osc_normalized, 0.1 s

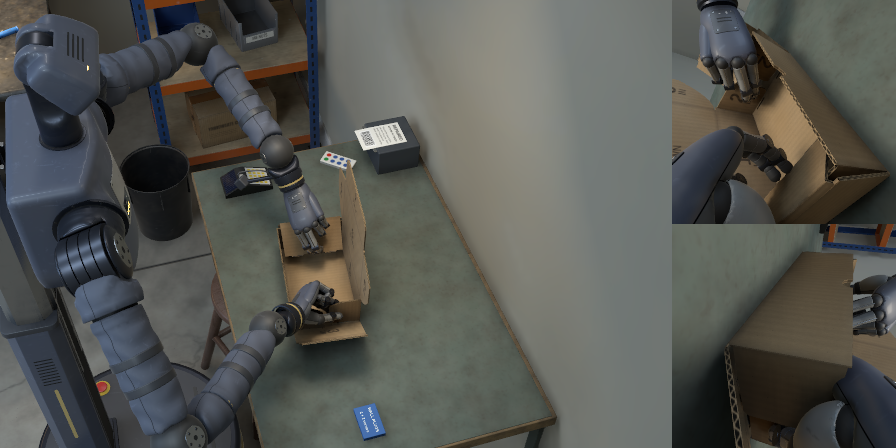R 502 -138 38, 82 -6 -56, 8 100 1, 0, tips 14 39 124, 23 52 124, 7 51 125, -10 43 56, -22 42 51. L 503 71 54, 38 5 -92, 5 100 8, 53, tips 15 -13 124, 24 -81 125, 6 -81 126, -10 -40 66, -21 -39 59. Base. Camera 221 -1229 1543, 17 66 -74, 97 -25 0

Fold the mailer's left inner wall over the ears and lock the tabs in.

[0.000, 0.000, 0.000, 0.000, 0.000, 0.000, 1.00, 0.000, 0.000, 0.000, 0.000, 0.000, 0.000, 0.000, 0.000, 0.000, 0.000, 0.000, 0.000, 0.000, 0.000, 0.000, 0.002, -0.001, -0.010, 0.008, -0.068, 0.011, -0.08, 0.000, 0.000, 0.000, 0.000, 0.000, 0.000, 0.000, 0.000, 0.000, 0.000, 0.000, 0.000, 0.000, 0.000, 0.000, 0.000, 0.000, 0.000]
